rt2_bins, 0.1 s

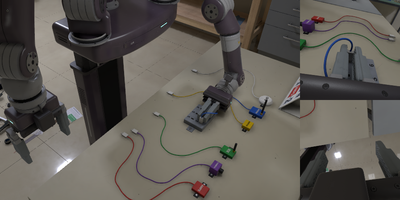R 239 -500 226, 0 0 -100, 0 -100 0, 94. L 405 -28 46, 0 -98 -17, -100 0 1, 13. Base. Camera 678 -666 717, -47 58 -66, 78 63 0

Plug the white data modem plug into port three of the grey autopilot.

0 128 128 128 128 128 128 0 127 128 126 128 128 128 255 128 128 128
